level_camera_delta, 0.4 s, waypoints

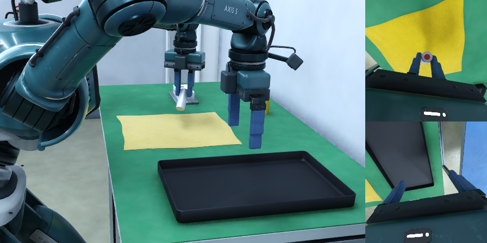R 121 307 829, 1 100 0, 22 0 -98, 110. L 12 381 1348, 0 100 -1, 95 0 -31, 25. Base. Camera 487, 1 33 94, 100 -2 0

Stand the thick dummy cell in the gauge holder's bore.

R500500500 L508494647548487488475 B500500500
